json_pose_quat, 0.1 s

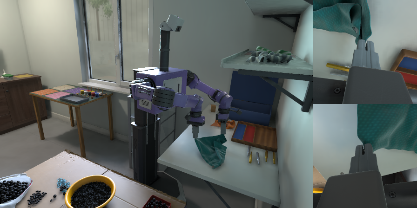R 351 -47 98, 14 -8 -99, 98 18 12, 2. L 452 117 99, 14 -9 -99, -21 97 -12, 1. Base. Camera 842 -967 651, -62 71 -33, 75 67 2
{"right": {"position": [0.351, -0.047, 0.098], "rotation": [0.079, 0.639, 0.765, 0.011], "gripper": 0.002}, "left": {"position": [0.452, 0.117, 0.099], "rotation": [0.066, -0.110, 0.990, -0.051], "gripper": 0.001}, "base": [0.000, 0.000, 0.000]}

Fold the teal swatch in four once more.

{"right": {"position": [0.337, -0.056, 0.131], "rotation": [0.094, 0.683, 0.724, 0.005], "gripper": 0.000}, "left": {"position": [0.464, 0.103, 0.132], "rotation": [0.071, -0.049, 0.994, -0.065], "gripper": 0.000}}
